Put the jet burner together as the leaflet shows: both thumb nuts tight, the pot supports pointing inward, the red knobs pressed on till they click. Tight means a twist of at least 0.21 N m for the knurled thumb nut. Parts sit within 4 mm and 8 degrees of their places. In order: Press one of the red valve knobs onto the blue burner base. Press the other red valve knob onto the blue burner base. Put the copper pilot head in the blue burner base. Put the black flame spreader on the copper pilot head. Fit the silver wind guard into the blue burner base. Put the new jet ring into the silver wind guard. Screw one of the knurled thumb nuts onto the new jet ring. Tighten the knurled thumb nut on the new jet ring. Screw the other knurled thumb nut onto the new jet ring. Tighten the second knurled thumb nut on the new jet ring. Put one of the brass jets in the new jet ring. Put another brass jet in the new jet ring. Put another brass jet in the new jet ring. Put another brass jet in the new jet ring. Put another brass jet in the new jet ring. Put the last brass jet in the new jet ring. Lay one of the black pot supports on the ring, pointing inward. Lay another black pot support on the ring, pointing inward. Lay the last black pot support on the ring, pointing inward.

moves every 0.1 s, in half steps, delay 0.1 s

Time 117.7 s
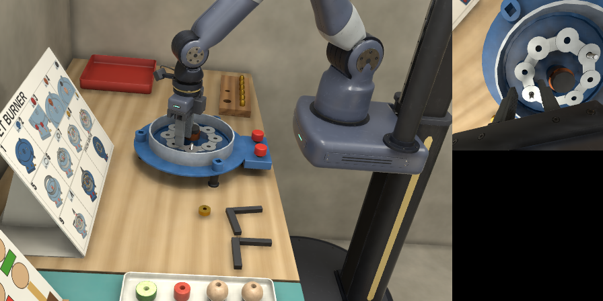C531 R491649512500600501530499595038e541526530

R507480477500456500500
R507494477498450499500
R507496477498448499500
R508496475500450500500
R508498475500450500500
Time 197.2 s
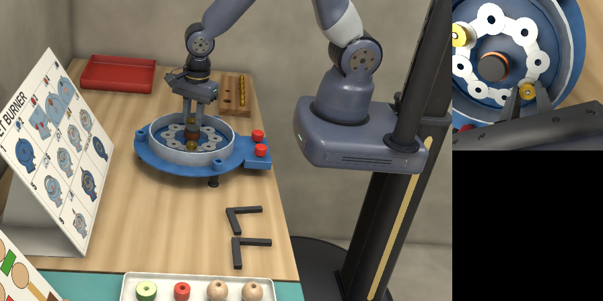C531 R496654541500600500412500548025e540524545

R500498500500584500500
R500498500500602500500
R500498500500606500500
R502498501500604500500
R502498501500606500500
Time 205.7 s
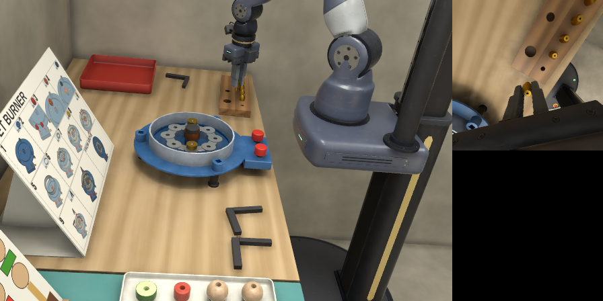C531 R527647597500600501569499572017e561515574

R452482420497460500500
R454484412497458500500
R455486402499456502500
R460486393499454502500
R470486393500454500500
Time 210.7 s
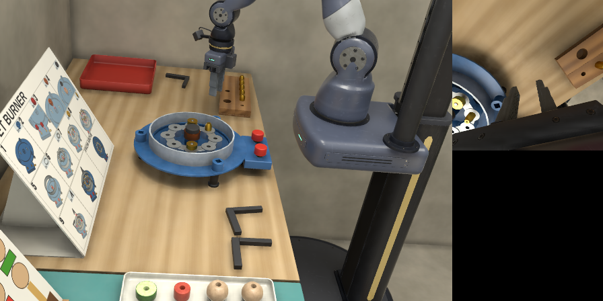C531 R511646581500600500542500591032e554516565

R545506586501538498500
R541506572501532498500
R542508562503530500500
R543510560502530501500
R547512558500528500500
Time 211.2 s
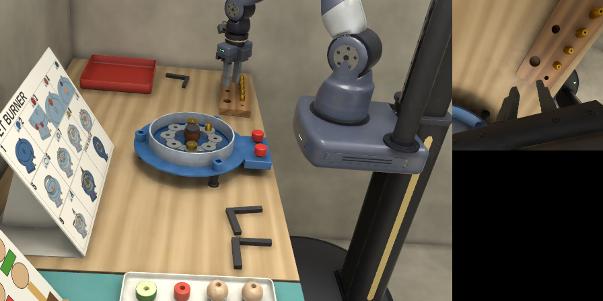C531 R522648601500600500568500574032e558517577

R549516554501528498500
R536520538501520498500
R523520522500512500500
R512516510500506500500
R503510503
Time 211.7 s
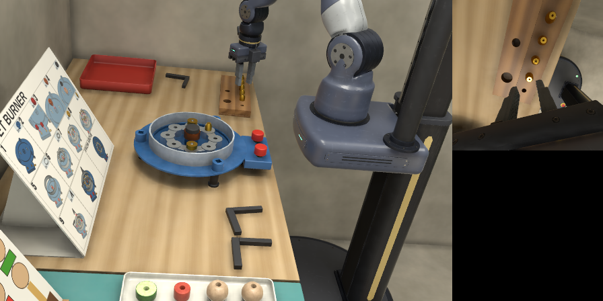C531 R533653614500600500583500555032e560520586

R500504500
hold
R501500498
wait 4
R500500497
hold
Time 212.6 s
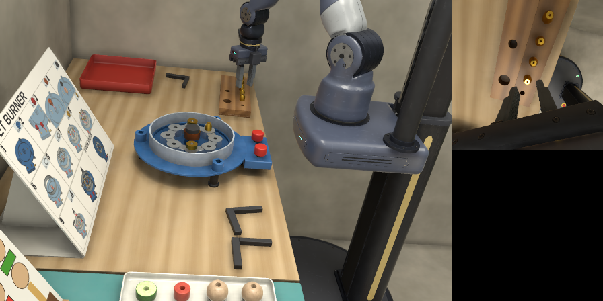C531 R534654615500600500584500555032e560520587

hold
hold
R502522501
R502542501
R500548500
R500540500
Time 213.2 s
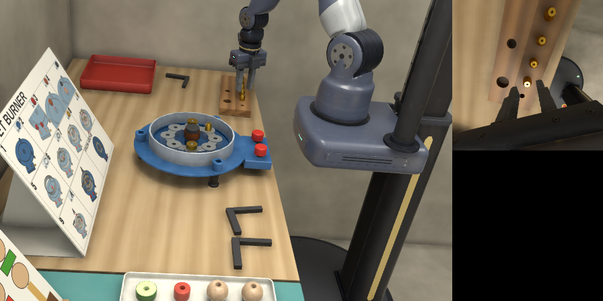C531 R534658615500600500584500555032e557523590

R501528498
R501516498
hold
R500500500
R500498500500500500468
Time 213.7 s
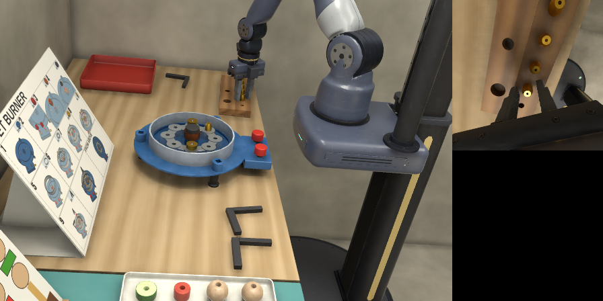C531 R534666614500600500584500555032e553528594

hold
hold
hold
R501496498
R501478498
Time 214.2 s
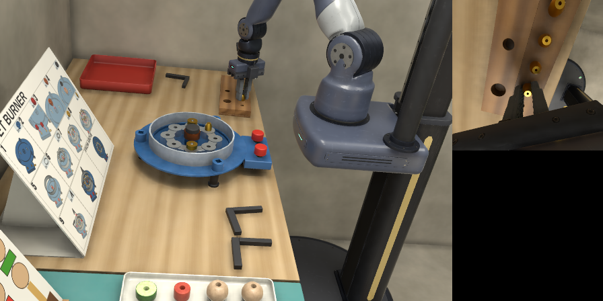C531 R534666615500600500584500555017e553528594

R500458500
R502450501
R503456500
R501474498
hold
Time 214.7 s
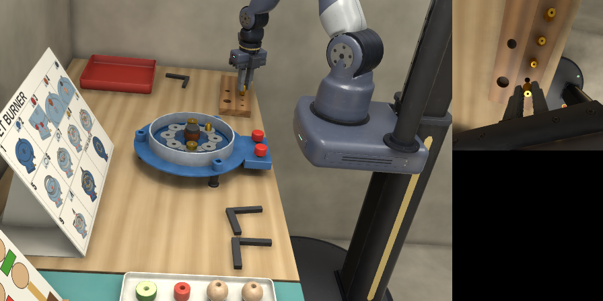C531 R534656615500600500584500555017e559521588

hold
hold
R490478494502496501500
R476460488502490501500
R456456471500480500500
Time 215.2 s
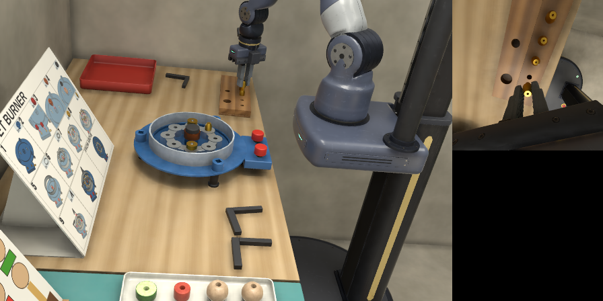C531 R532652614500600501583500556017e560520586

R435464456498472499500
R426472445500468500500
R425480437500464500500
R429484429500464500500
R427486420499462502500
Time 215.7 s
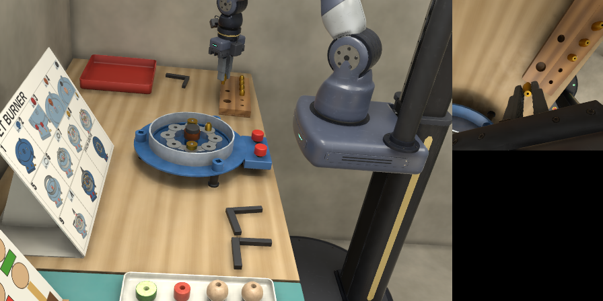C531 R514644600501600501564499577017e557517575

R427488407499458502500
R427488397499456502500
R437486389498456499500
R445486385498458499500
R454488390499460502500
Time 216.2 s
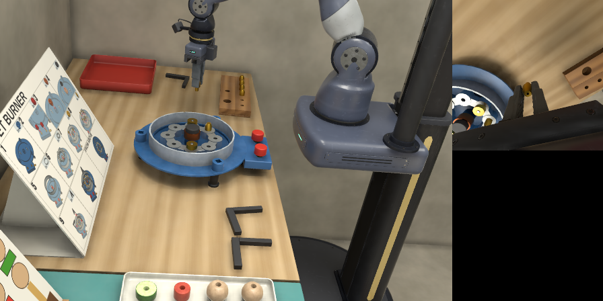C531 R495641574501600501529499596017e549518562

R464492397499464502500
R473496401497468500500
R479502404497468500500
R485516406499470502500
R490528416500474500500
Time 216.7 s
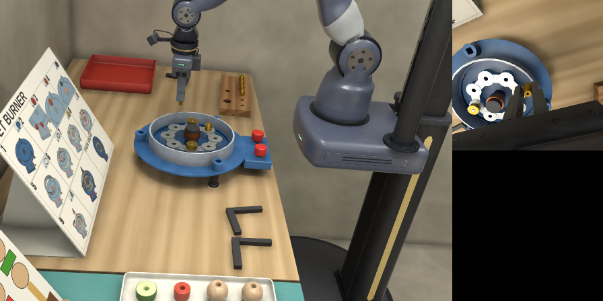C531 R487640549500600501500499600017e545520550

R494534445500482500500
R499532473
R502524494497498500500
R503514500
hold
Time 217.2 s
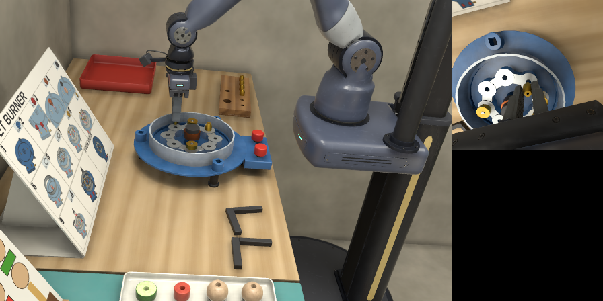C531 R485648536500600500486500599017e539525543

hold
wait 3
R502498504
hold
R503498503
hold
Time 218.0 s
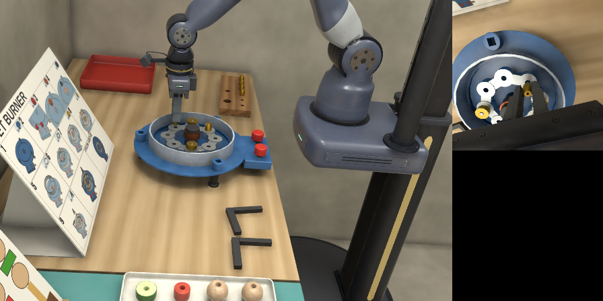C531 R485649536500600500486500599017e538525543

hold
R502502501
R502508501
R502512501
R502514501
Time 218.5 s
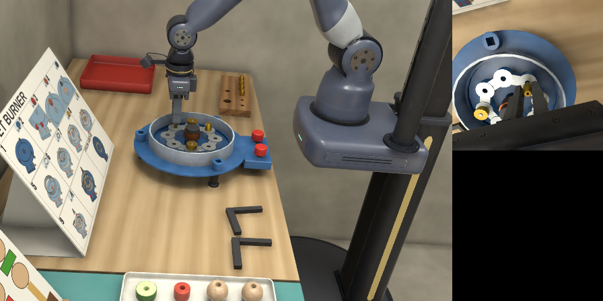C531 R485650536500600500486500599017e538525543

R502514501
R502514501
R502512501
R502510501
hold
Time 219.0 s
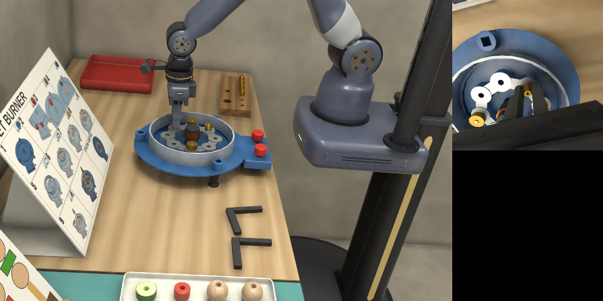C531 R485654536500600500486500599017e536528543

R502502501
hold
hold
R502502501502500501515
R502502501502500501514
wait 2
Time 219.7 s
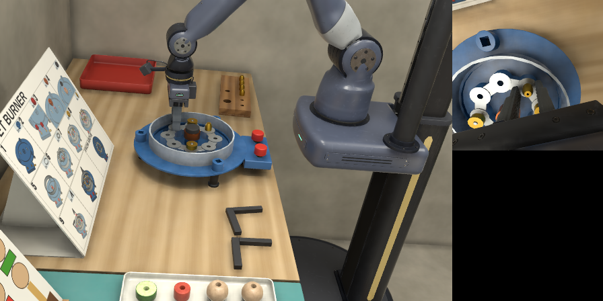C531 R485654536500600501486499599031e535528542

R502486501
R502464501
R500452518500504500500
R502460547500512500500
R504474569498518499505
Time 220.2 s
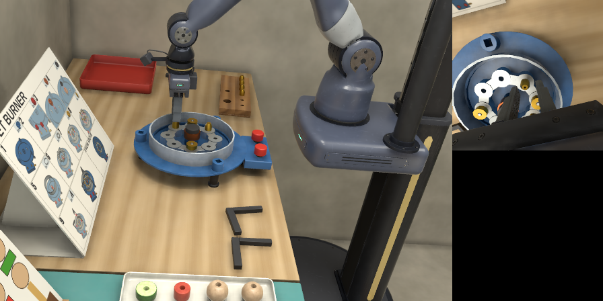C531 R485647539500600501488499599031e539525544

R507486579498520499500
R510494582500520500497
R514498580502520501500
R517500580502522501500
R520502585500522500507
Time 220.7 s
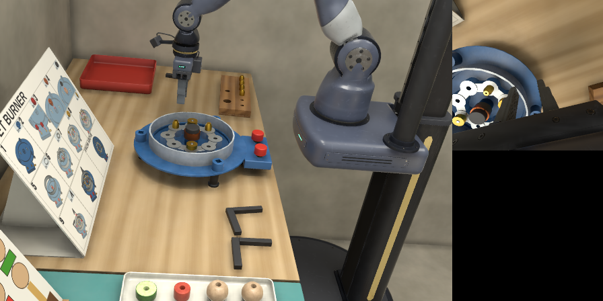C531 R488645560500600500507500600036e542522554

R528504594500526500500
R540506607500530500500
R552506615502534501500
R560506618503536500500
R568506612501536498500
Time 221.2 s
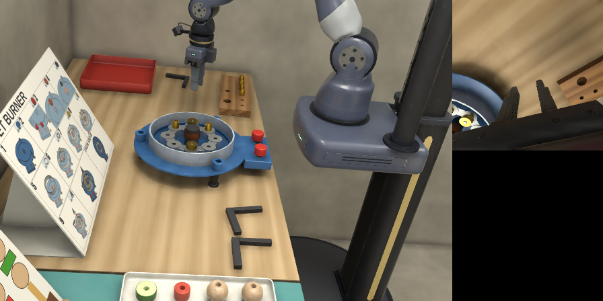C531 R498646587499600500534500594033e546521567

R574506604500536500500
R573504590502532501500
R566504574503528500500
R560506559501524498500
R559506555501522498500
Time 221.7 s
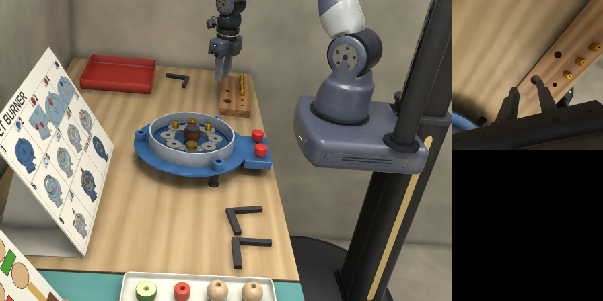C531 R517648612499600500561500580033e554520581

R560508550501522498500
R562514547501524498500
R556518536500520500500
R539520525500512500500
R524520515501508498500
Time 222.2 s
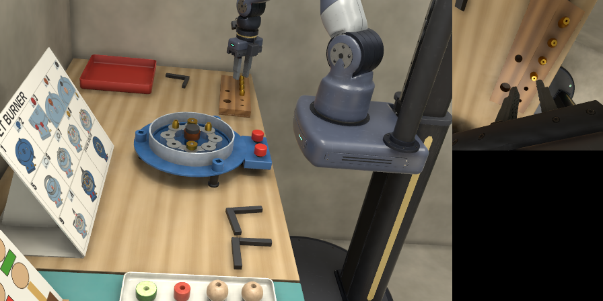C531 R532651623500600500575500566033e561521589

R509514505
R503508500
hold
hold
hold
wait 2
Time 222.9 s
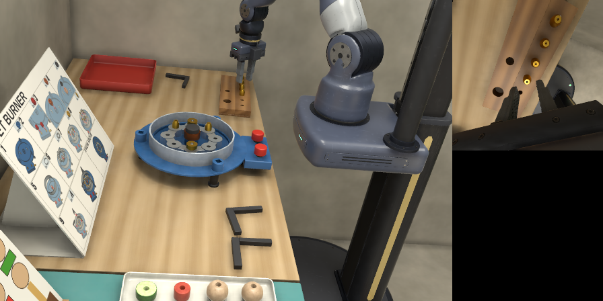C531 R534654625500600501576499565033e560522592

R500500497
hold
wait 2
R500522500
R500542500
R500548500
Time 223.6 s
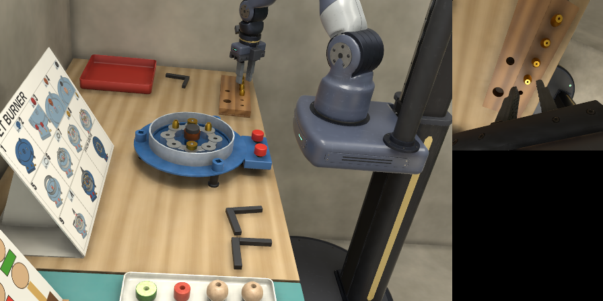C531 R534656624500600501576499565033e559524593

R500540500
R501528498
R501514498
hold
hold
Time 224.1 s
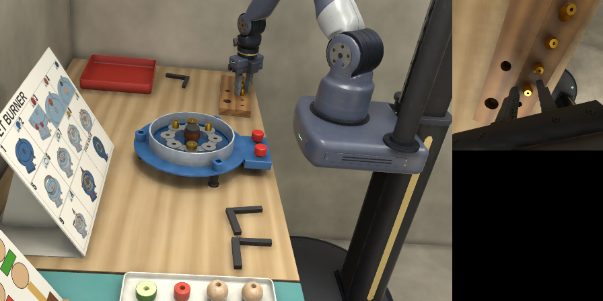C531 R534666624500600500576499565033e555529598

R500500500499500502468
hold
hold
hold
hold
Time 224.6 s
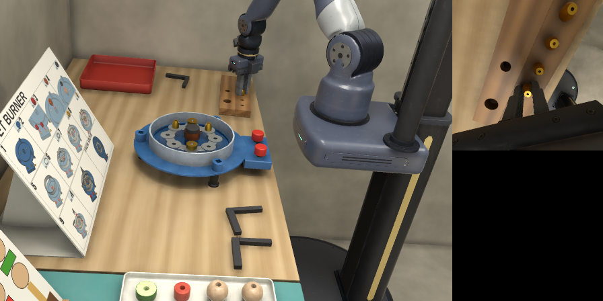C531 R534666625500600500576500565017e555530599

hold
R501496498
R501476498
R501458498
R500452500
R501454498
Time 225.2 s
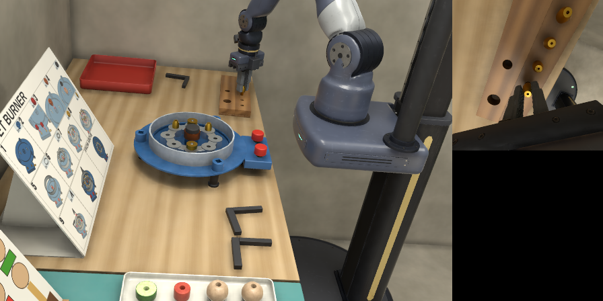C531 R534661624500600500576500565016e557527596

R501472498
hold
hold
R491480495500498500500
R478460489500492500500
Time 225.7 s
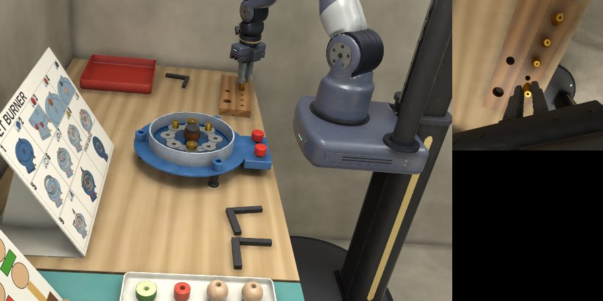C531 R534655624500600500576500565016e560523593

R455456473500484500500
R438464458500478500500
R426472448500476500500
R428482442500474500500
R428488434500472500500
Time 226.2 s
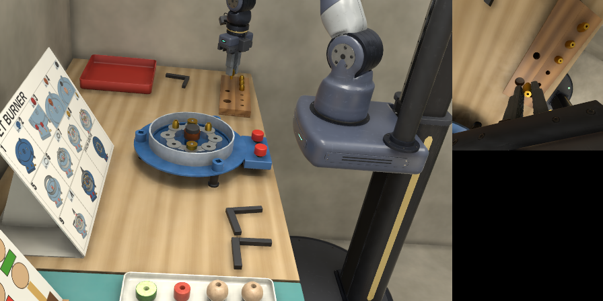C531 R521646616500600500566499575016e558519583

R429490427499472502500
R426490417499470502500
R427490407499466502500
R430488397499466502500
R437488392499466502500
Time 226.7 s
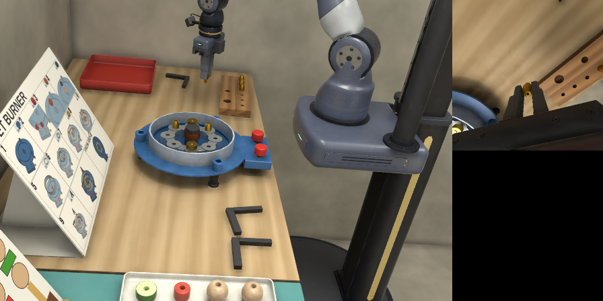C531 R500643595500600501542499591016e550520572

R444488387500466500500
R453488385500468500500
R462488384499468502500
R468490384497468500500
R476492388497472500500
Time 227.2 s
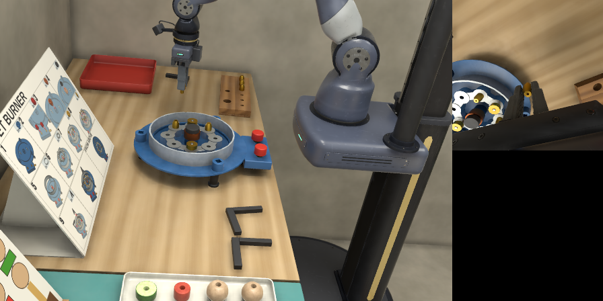C531 R485640565500600501512499599016e544521557

R486494399500476500500
R492498404500476500500
R495506407497476500500
R500520411497478500500
R503530422500480500500
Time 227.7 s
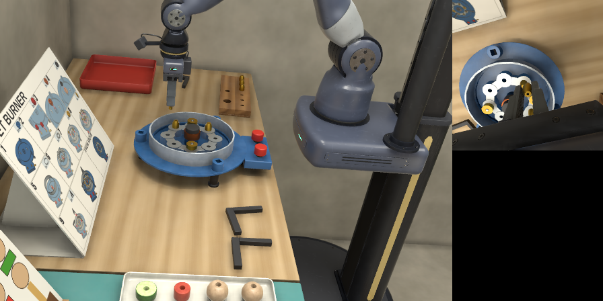C531 R481640537500600501487499599016e541523544

R503534450500488500500
R502532479499494502500
R504522495
R503510503
hold
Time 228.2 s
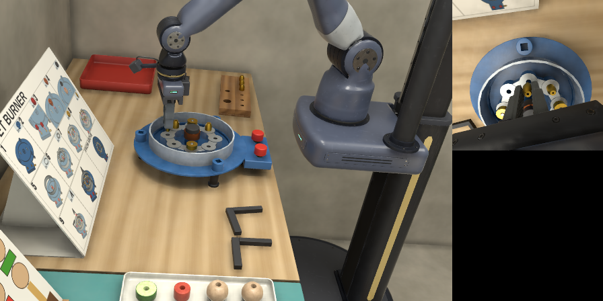C531 R481648525500600501477499597016e537527537

R502500501
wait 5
R502498504
hold
hold
hold
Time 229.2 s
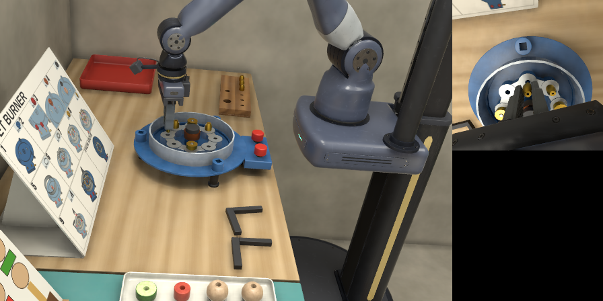C531 R481648525500600501477499597016e537527537

R502502501
R502508501
R502512501
R502514501
R502514501
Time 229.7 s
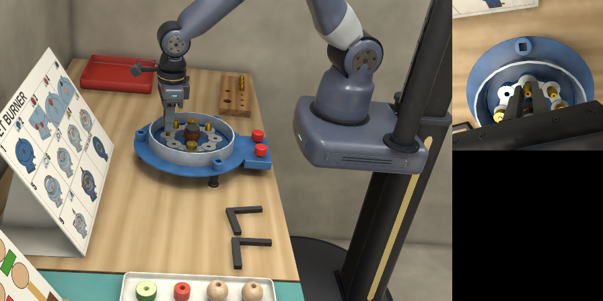C531 R481651525500600501477499597016e536528537

R502514501
R502512501
R502510501
hold
hold
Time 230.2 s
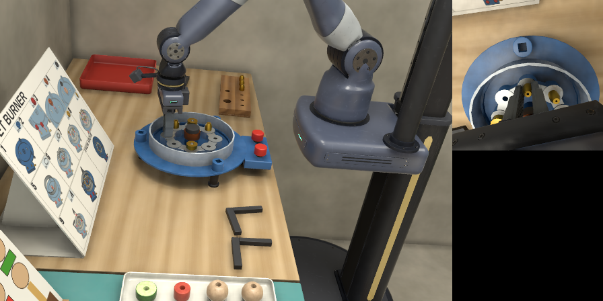C531 R481654525500600501477499597016e534530537

R502500501500500500515
R502500501500500500514
R502500501
hold
R502496501
R502476501
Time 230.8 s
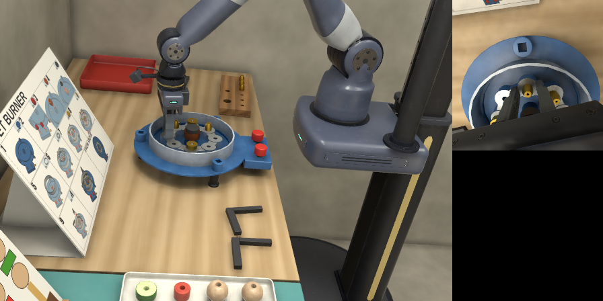C531 R481654525500600501477499597030e534530537

R499456507500502500500
R497454531500508500505
R496466557500514500500
R496478573498516499500
R499488578500518500497
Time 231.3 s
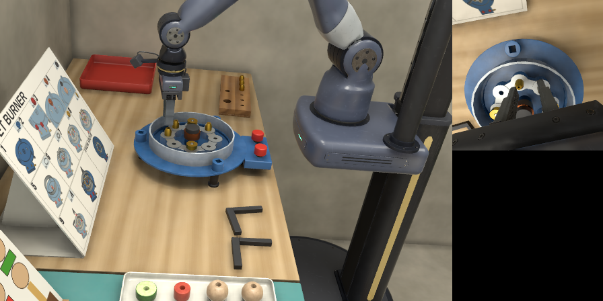C531 R480646531500600501482499598035e538526541

R501496579500520500500
R504498579500520500500
R507500582500520500500
R510502584502522501500
R517504598502526501500
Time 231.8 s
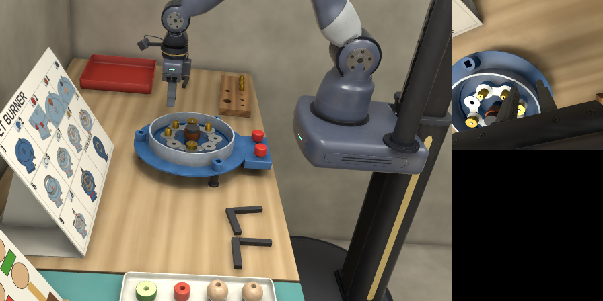C531 R481644553500600500501500600032e539524552

R527504614500528500500
R534504621500530500500
R541504619501532498500
R550504618501534498500
R558506617502534501500
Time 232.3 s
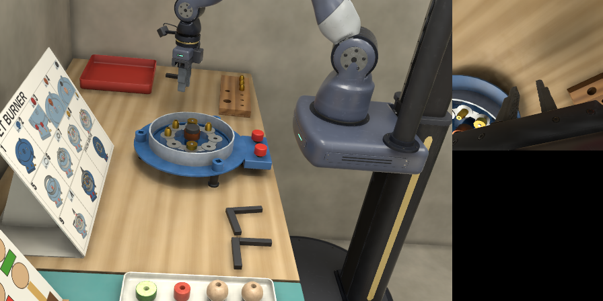C531 R488646582500600500527500596032e542524566

R565506612502534501500
R570504609501534498500
R575504597501532498500
R575504587501530498500
R570502572503526500500
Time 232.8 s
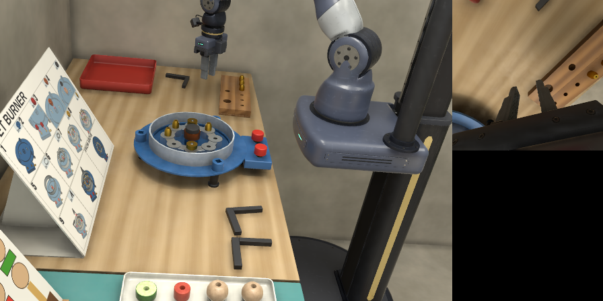C531 R506648612500600500556500583032e550523582

R560504559502522501500
R558506549500522500500
R559508548501522498500
R560510543501520498500
R559514539501518498500
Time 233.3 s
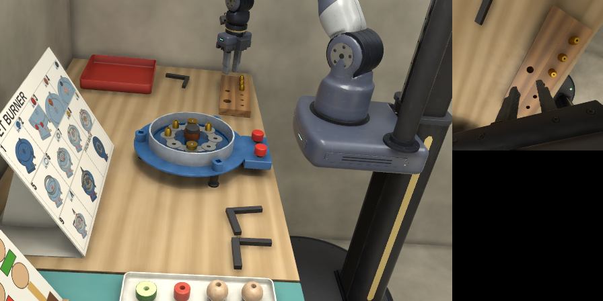C531 R524649628500600500573500568032e558523591

R548518530500514500500
R531520519500510500500
R515516507
R504510501
R500504500
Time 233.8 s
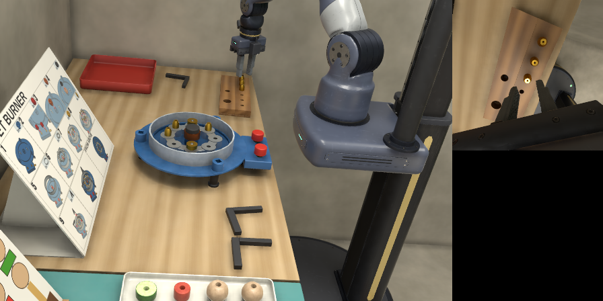C531 R534654635500600500580500559032e562525597

hold
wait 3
R500500497
hold
R500500497
hold
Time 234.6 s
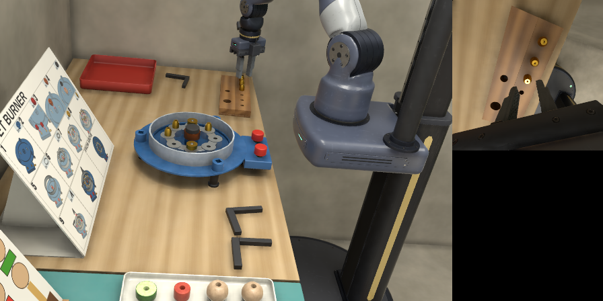C531 R534655634500600500580500560032e561525597

hold
hold
R500520500
R500542500
R501550498
R501540498
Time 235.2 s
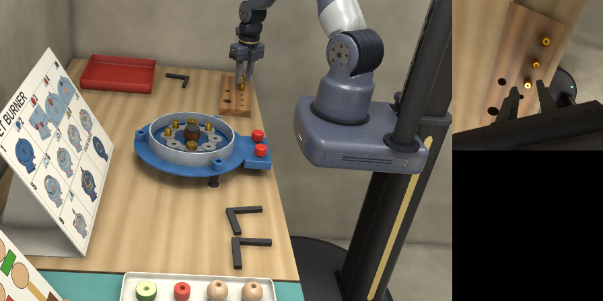C531 R534660634500600500580500560032e559528600

R500526500
R500514500
hold
R501502498
R501500498500502500468
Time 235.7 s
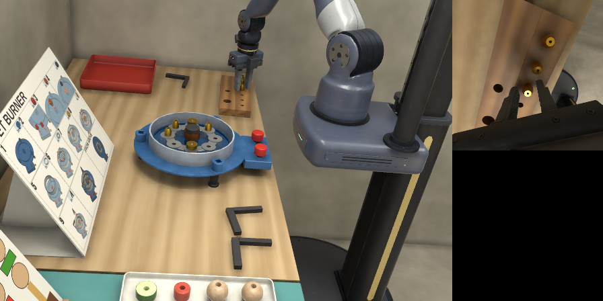C531 R534666634500600500580500560032e557532603

hold
hold
hold
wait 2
R500496500
R500478500
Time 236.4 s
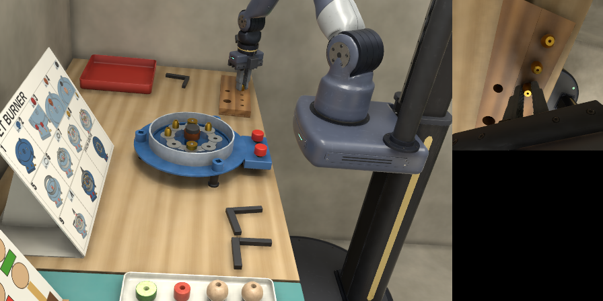C531 R534666634500600500581500559017e556532603

R501458498
R501450498
R501456498
R500474500
R500490500
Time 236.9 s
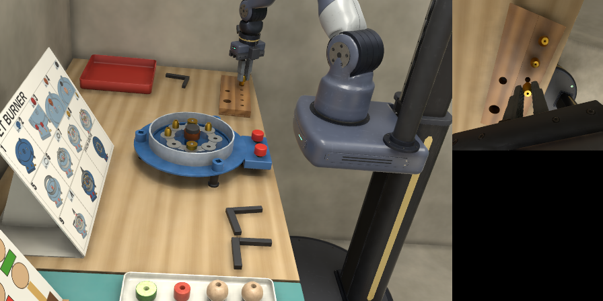C531 R534657634500600500581500559017e560526598

hold
hold
R492480491500496500500
R481462482500492500500
R464458462500486500500
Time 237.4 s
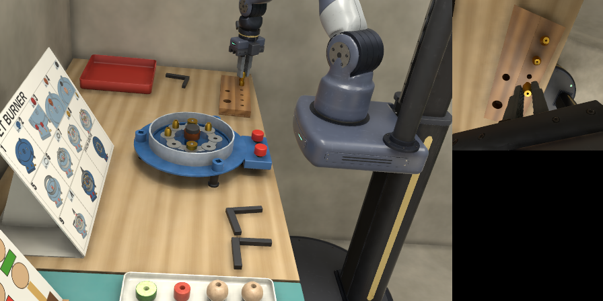C531 R533653633500600500580500560017e561525596

R450462442500478500500
R444470429500474500500
R445480425500474500500
R448486422499474502500
R450486416499472502500
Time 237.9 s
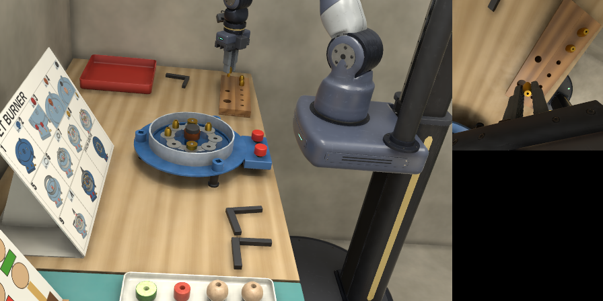C531 R519645617501600501565499576017e558519584

R452488405500470500500
R454490393500466500500
R461490386499464502500
R467488381497464500500
R476488377497464500500
